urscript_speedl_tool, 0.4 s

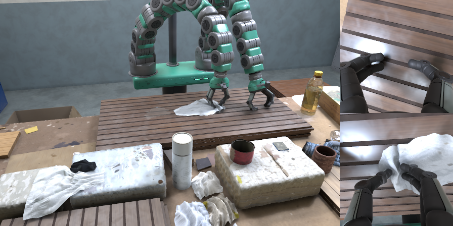R 226 591 1139, -2 100 -1, -98 -2 -17, 18, tips 0 -17 145, 12 16 147, -12 19 146. L 440 603 1112, 23 90 -36, -92 9 -38, 47, tips 0 32 130, 12 -32 131, -12 -32 130. Camera 661, -1 49 87, 100 1 0

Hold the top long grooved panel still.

speedl(in_tool([0.000, -0.043, -0.008, -0.01, -0.01, 0.00]), a=5) # right
rq_move(104) # right
set_thumb([0.000, -0.079, -0.008]) # right
set_index([0.000, 0.070, -0.003]) # right
set_middle([0.000, 0.046, 0.000]) # right
speedl(in_tool([0.000, 0.000, 0.000, 0.00, 0.00, 0.00]), a=5) # left
rq_move(155) # left
set_thumb([0.000, 0.000, 0.000]) # left
set_index([0.000, 0.000, 0.000]) # left
set_middle([0.000, 0.000, 0.000]) # left
